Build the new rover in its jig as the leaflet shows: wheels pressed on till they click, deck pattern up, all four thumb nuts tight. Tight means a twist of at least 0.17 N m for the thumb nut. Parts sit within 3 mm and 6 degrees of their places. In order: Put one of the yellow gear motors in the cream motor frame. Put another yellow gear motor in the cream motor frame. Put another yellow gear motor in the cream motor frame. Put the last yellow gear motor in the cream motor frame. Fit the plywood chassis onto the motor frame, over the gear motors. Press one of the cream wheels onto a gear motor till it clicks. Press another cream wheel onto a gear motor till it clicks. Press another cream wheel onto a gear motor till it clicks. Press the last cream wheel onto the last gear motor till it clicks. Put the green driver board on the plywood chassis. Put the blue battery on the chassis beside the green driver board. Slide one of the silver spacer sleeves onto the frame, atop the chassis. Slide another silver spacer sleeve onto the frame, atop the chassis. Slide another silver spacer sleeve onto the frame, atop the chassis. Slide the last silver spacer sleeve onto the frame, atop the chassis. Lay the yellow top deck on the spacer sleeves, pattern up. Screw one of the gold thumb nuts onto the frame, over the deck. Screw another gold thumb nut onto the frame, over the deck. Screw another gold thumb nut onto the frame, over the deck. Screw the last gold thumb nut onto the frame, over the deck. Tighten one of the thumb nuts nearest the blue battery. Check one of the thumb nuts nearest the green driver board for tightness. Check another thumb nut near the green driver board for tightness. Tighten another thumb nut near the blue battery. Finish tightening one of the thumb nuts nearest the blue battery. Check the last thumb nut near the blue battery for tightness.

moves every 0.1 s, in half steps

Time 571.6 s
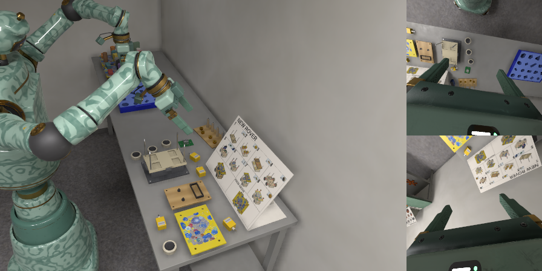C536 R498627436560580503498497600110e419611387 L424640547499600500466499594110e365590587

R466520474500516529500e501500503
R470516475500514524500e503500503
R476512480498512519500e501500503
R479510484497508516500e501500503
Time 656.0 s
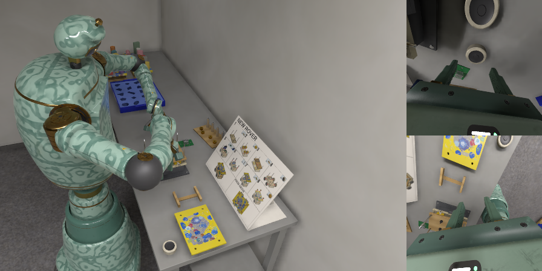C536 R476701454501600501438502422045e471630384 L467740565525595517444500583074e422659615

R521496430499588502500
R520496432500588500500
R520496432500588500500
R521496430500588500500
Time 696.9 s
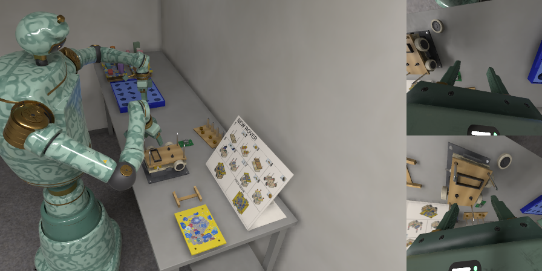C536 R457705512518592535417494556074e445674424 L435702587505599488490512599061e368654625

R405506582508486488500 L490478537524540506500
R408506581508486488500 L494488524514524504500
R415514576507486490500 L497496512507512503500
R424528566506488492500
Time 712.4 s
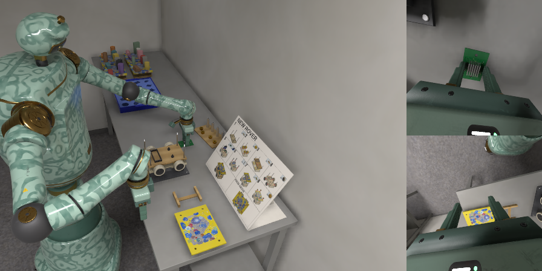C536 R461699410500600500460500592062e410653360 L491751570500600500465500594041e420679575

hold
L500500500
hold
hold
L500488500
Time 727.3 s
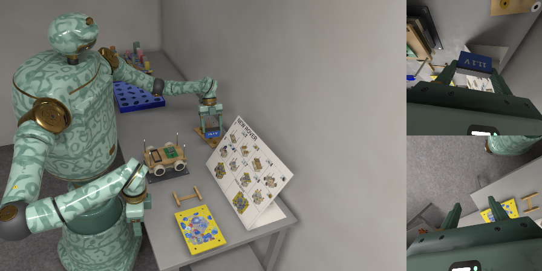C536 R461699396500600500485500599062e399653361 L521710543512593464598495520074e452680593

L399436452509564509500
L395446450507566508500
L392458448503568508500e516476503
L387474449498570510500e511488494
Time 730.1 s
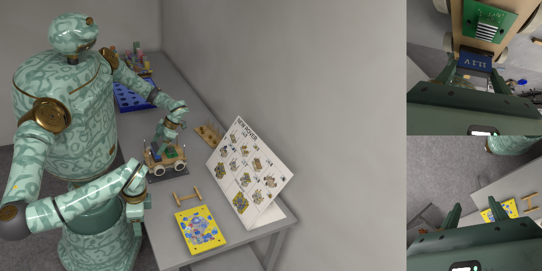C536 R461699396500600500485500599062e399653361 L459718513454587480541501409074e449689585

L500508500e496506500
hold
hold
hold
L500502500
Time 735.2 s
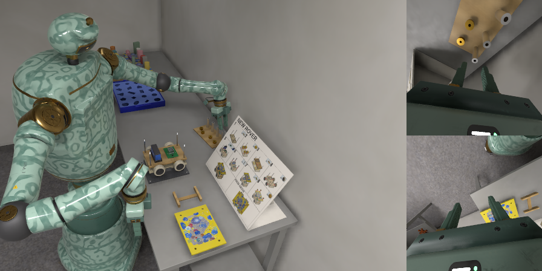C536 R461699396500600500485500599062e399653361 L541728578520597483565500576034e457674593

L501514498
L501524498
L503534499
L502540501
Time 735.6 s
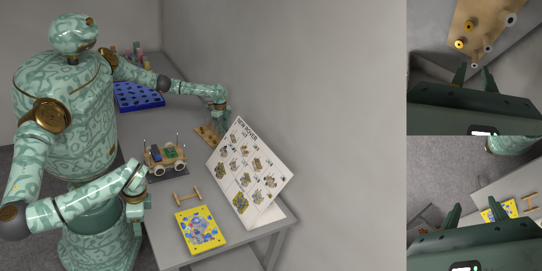C536 R461699396500600500485500599062e399653361 L541733578520597483565500576034e458675591

L500536500500500500500
L500526500
L500516500
hold
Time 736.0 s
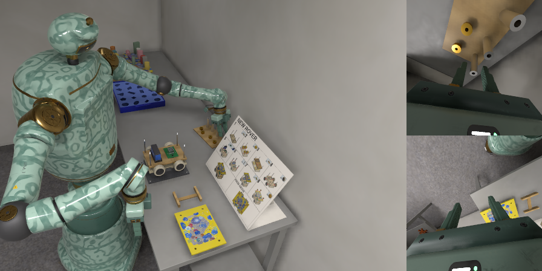C536 R461699396500600500485500599062e399653361 L541740578520597483565500576034e459676589

hold
hold
L500500500500500500466
hold
hold
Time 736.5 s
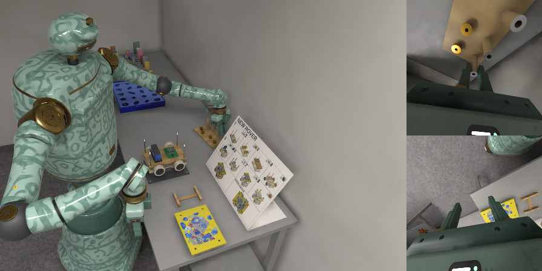C536 R461699396500600500485500599062e399653361 L541740578520597483565500576014e459676588

hold
hold
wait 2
L498486499
L498470499
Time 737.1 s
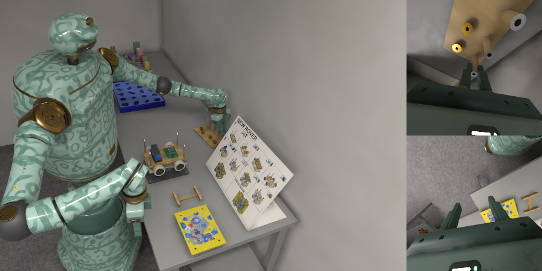C536 R461699396500600500485500599062e399653361 L541738577520597483565500576014e459676589

L496448500500502500500
L491430496500504500500
L478422481501512503500
L461426465503522503500
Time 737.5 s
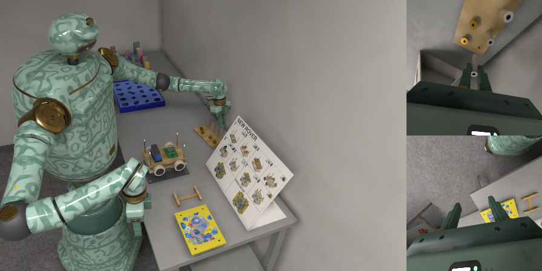C536 R461699396500600500485500599062e399653361 L538724575519597483570499572014e457674594

L441440447505534502500
L421454431507542503500
L412466423506548505500
L411470420504550506500
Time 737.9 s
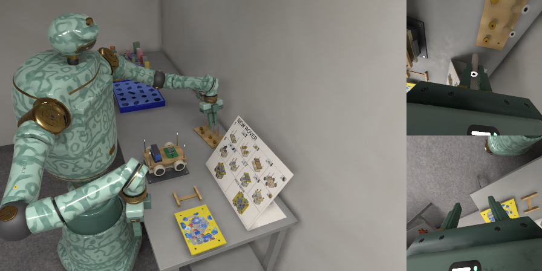C536 R461699396500600500485500599062e399653361 L523714560512598483588497547014e452674600

L409470419504552506500
L408470418504552506500
L408470418504552506500
L409470419502552505500
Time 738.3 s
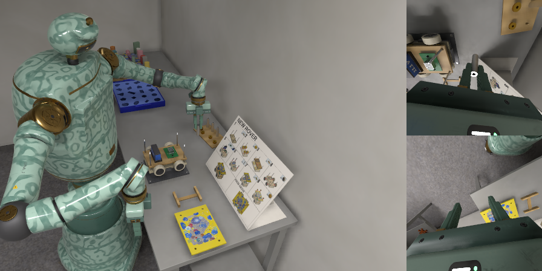C536 R461699396500600500485500599062e399653361 L506709545505598483599498517014e452672602

L408470418500552504500
L408470418499552506500e522496475
L408468418498552505500
L409470419498550505500
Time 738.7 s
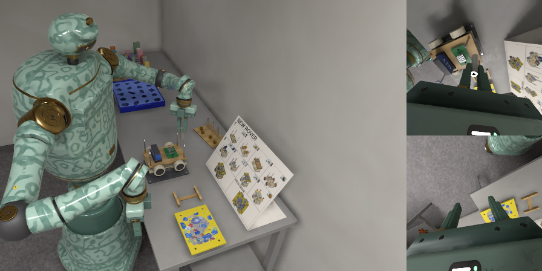C536 R461699396500600500485500599062e399653361 L485701526495598483597501475014e456671598

L408468418498552505500
L409468419496552505500
L411468420494550504500e534496434
L411470420493550506500e532500425
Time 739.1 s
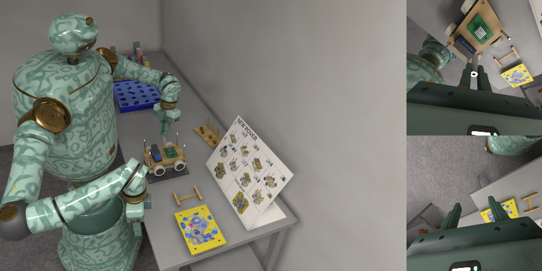C536 R461699396500600500485500599062e399653361 L466695509486598484581502442014e464669586

L419480428493546506500e527504427
L431492440494538504500e516510435
L449504457495528502500e505518450
L469514473497518503500
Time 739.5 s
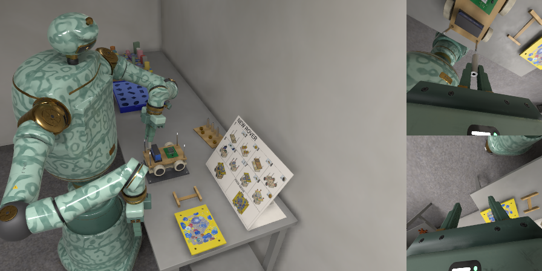C536 R461699396500600500485500599062e399653361 L454694498480597485564501423014e468670573

L484516486
L494512495
hold
hold
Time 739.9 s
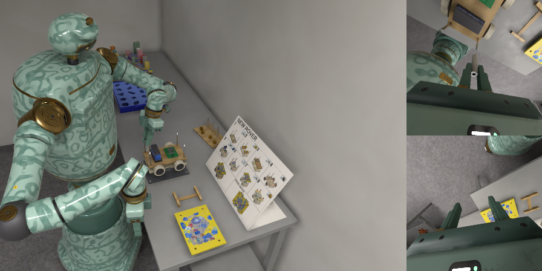C536 R461699396500600500485500599062e399653361 L452696496479597485563501422014e467673571

hold
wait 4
L503502503
L507506508
L509512509498500499500
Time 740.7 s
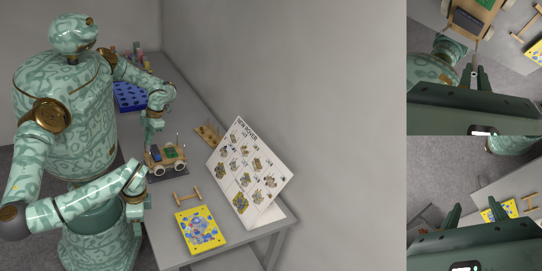C536 R461699396500600500485500599062e399653361 L453697497479597485563501422014e467673572

L509516509
L506516505
L504514502
L500510500
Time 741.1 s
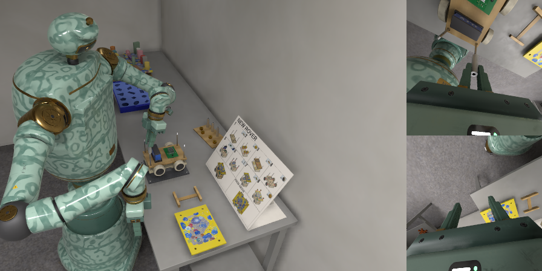C536 R461699396500600500485500599062e399653361 L455701498479596484563501422014e464676573

hold
L498502499
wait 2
L500498500
L500500500
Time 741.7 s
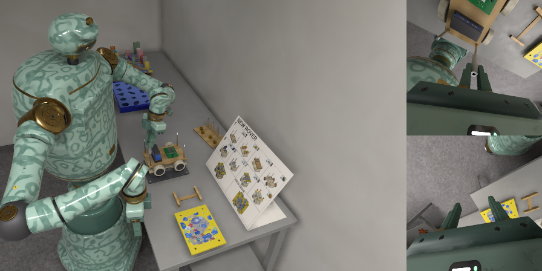C536 R461699396500600500485500599062e399653361 L455701498479597484563501422014e464677573

L500508500
L500518500
L499534502e476534500
L499552502e465548499
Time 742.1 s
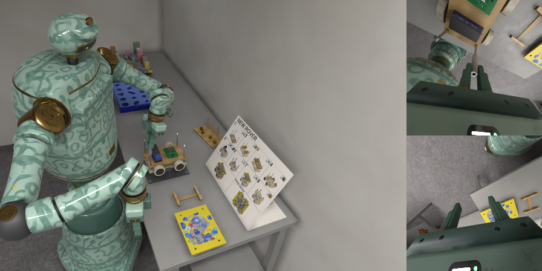C536 R461698396500600500485500599062e399653361 L455703498479596483563500422014e463679573

L499576502e452560500
L499570497e451556497
L498546499
L500534500
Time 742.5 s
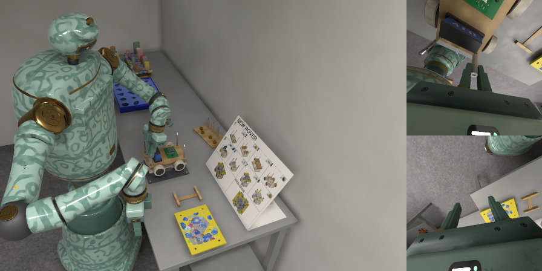C536 R461699396500600500485500599062e399653361 L455717498479596484563501422014e453690573

L500520500
L500510500
hold
hold
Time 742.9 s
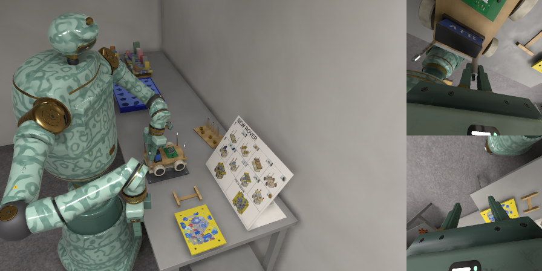C536 R461699396500600500485500599062e399653361 L455719498479596484562501422014e451692573

hold
L500500500500500500512
hold
hold
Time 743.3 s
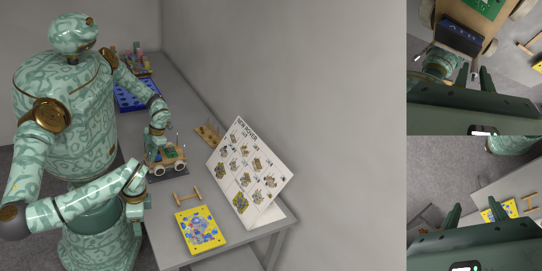C536 R461699396500600500485500599062e399653361 L455720498479596484562501422026e451692573

hold
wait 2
L498488499
L499472502
L500450504
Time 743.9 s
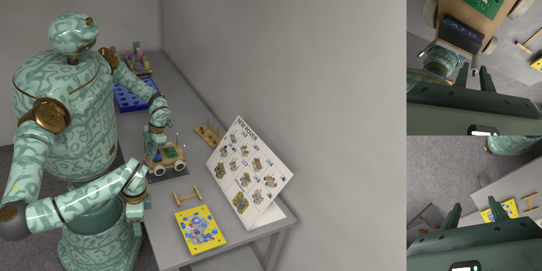C536 R461699396500600500485500599062e399653361 L455716498479596484563501422026e453690573

L505432509500496500500e545450507
L518430524504488500500e544442520
L531438543506480501500
L549458566508468501500
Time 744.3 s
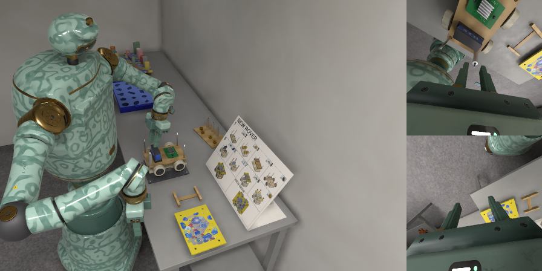C536 R461699396500600500485500599062e399653361 L458703503481597485569502427026e462678578

L560478585510460502508
L568492597513454501500e482464578
L572496599513452501500e475468574
L572498599513452501500e474468567
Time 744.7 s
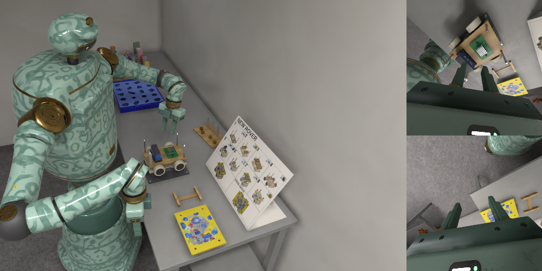C536 R461699396500600500485500599062e399653361 L472700522484598487588508453034e459670595

L573498599513452500500e475468559
L573500599513452500500e475474550
L570506598512454499500
L569516595510454498500
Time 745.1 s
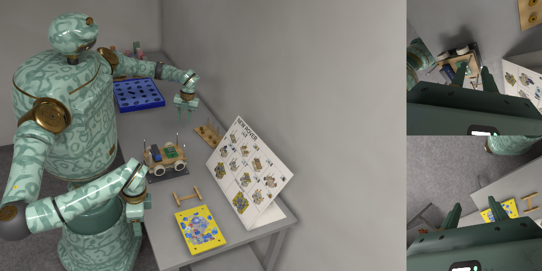C536 R461699396500600500485500599062e399653361 L489701546489599491599511492034e453664606

L568528592511456496500
L568540592511456496500
L568548592508454497500
L565550589508456497500e487522499
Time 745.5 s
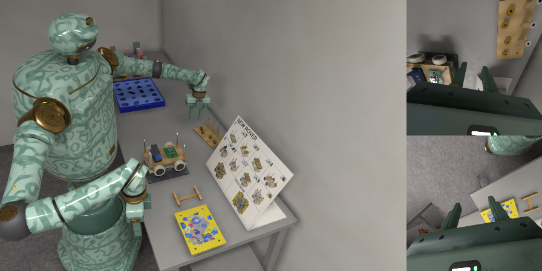C536 R461699396500600500485500599062e399653361 L504710566492600494596509526034e449664610

L565552589509456495500
L566554587507456494500
L567554590507456494500
L562550585507458494500
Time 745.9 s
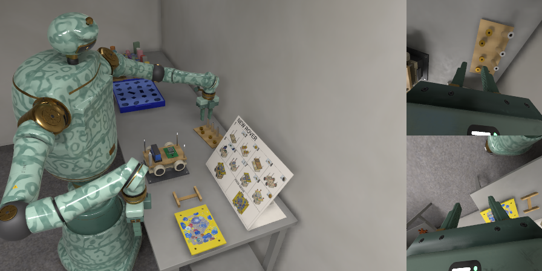C536 R461699396500600500485500599062e399653361 L517721585496600497583505555034e449668607

L558546579507460494500
L548540564505468494500
L538530548505476494500
L522518528504486495500
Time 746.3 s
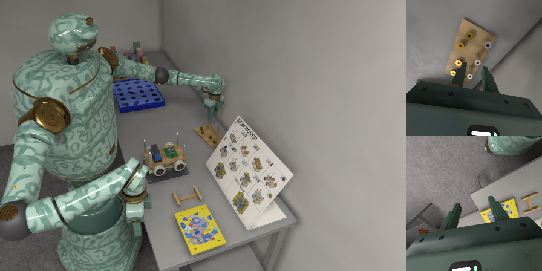C536 R461699396500600500485500599062e399653361 L526728597499600499570501571034e454669602

L512510512
L505504504503498499500
hold
hold
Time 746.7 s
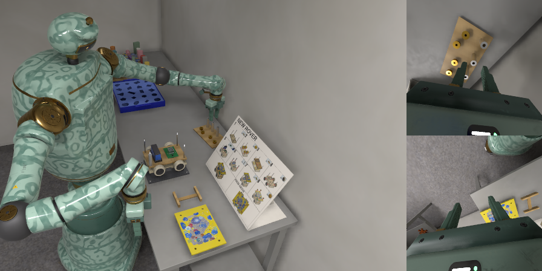C536 R461699396500600500485500599062e399653361 L527729599500600500568500574034e456668600

hold
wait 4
L498504499
L498512499
L500526500
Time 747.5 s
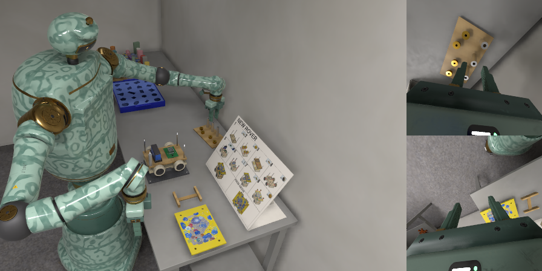C536 R461699396500600500485500599062e399653361 L527730599500600501568500574034e455669600

L500536500498500499500
L500538500
L498536499
L498528499
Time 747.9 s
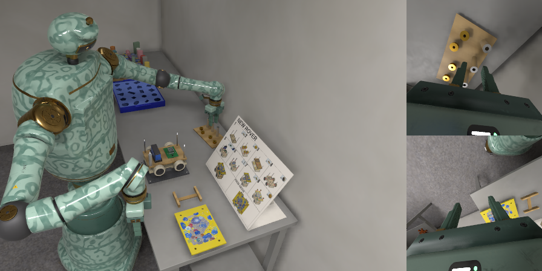C536 R461699396500600500485500599062e399653361 L527738599500600500568500574034e456671597

L499516502
L499506502
hold
hold
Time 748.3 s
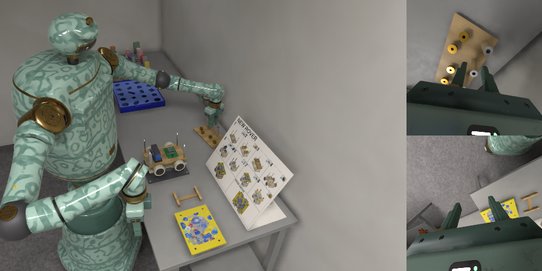C536 R461699396500600500485500599062e399653361 L527740599500600500568500574034e456672596

L500500500500500500466
hold
hold
hold
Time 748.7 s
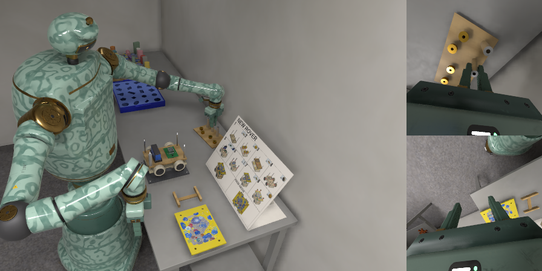C536 R461699396500600500485500599062e399653361 L527741599500600500568500574014e456672596

hold
hold
L500486500
L498470499
L497446497500502500500
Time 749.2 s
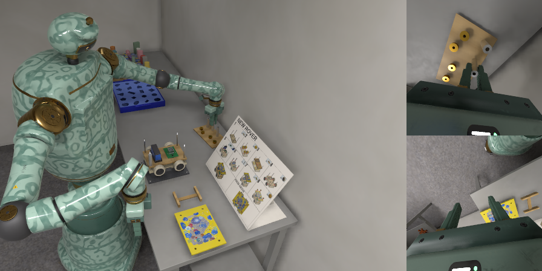C536 R461699396500600500485500599062e399653361 L527738599500600500568500574014e456671597

L493428490500506500500
L486418474500514500500
L478422452500524500500
L467434428499536502500
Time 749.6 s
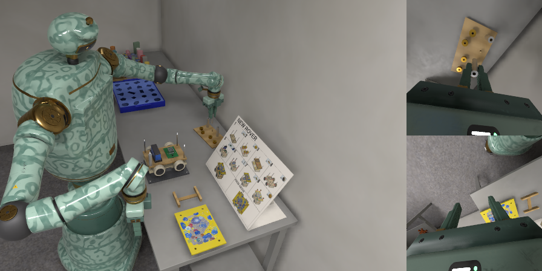C536 R461699396500600500485500599062e399653361 L524720591501600501577499564014e453668604

L458448408499544502500
L453458395499550502500
L452462393501552503500
L452462393499552502500
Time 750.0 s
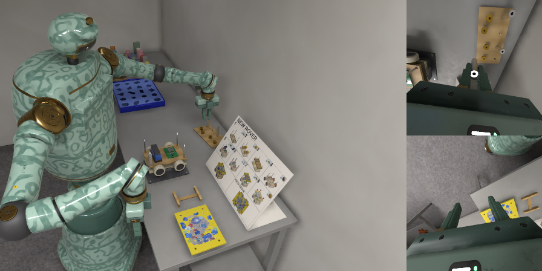C536 R461699396500600500485500599062e399653361 L515711570501600501595499533014e452667605

L452462393499552502500
L451460390499554502500
L451460390499554502500
L451460390499554502500e537492457
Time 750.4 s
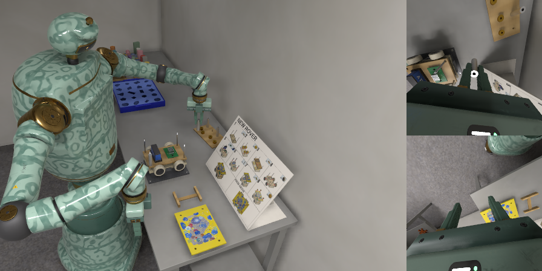C536 R461699396500600500485500599062e399653361 L506704550501600500600499499014e457665601

L451462390501554503500e541490448
L451462390501554503500e544484441
L452462393499552502500e542480436
L456472403500546500500
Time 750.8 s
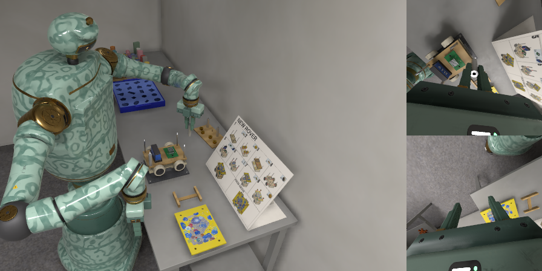C536 R461699396500600500485500599062e399653361 L495696524500600501591500458014e466662589

L462484415498542499500e529482445
L473500439497530501500
L482510461499518502500
L490514482500508500500
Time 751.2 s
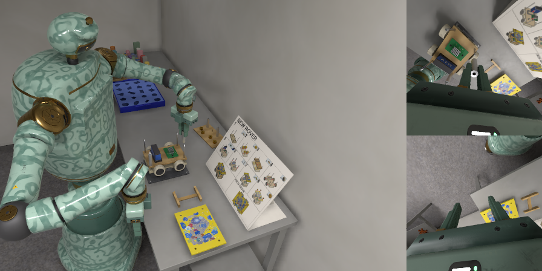C536 R461699396500600500485500599062e399653361 L490696513500600501581501441014e470661579

L496512494
hold
hold
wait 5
L502502505
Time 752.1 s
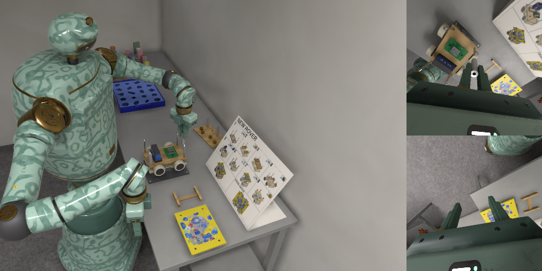C536 R461699396500600500485500599062e399652361 L490697512500600501580500441014e470662579

L504504511499500502500
L505510513
L508512512
L505514509
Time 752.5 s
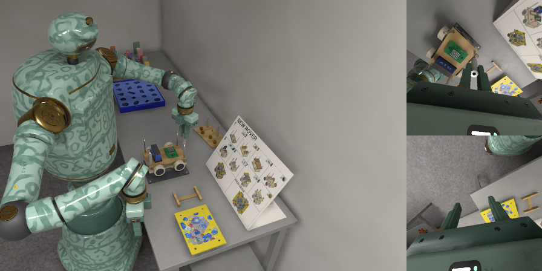C536 R461699396500600500485500599062e399652361 L491699514499600500580501441014e469664580

L501514503
L500510500
L500504500
hold
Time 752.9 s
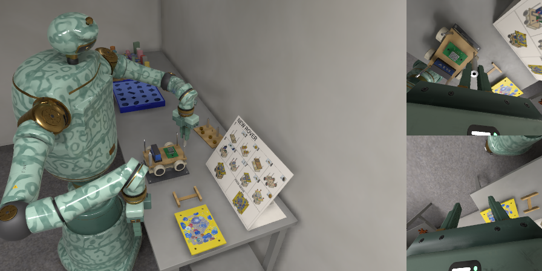C536 R461699396500600500485500599062e399652361 L492702515499600500580501441014e468666580

hold
hold
L497508501
L497520501
L498534499
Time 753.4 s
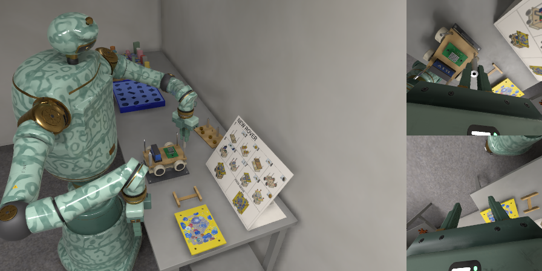C536 R461699396500600500485500599062e399652361 L492705515499600500580501441014e467667580

L500546500e481544494
L500556500e475552493
L499556502e475546493
L500546500e476536494
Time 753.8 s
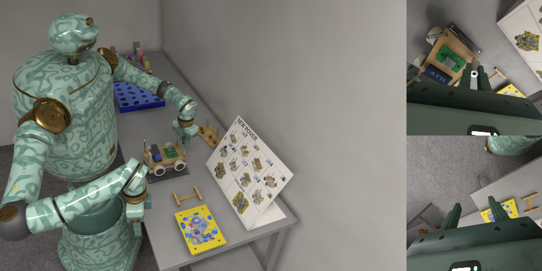C536 R461699396500600500485500599062e399653361 L492716515499600500580501440014e463677579

L498536499
L499522502
hold
L500502500
hold
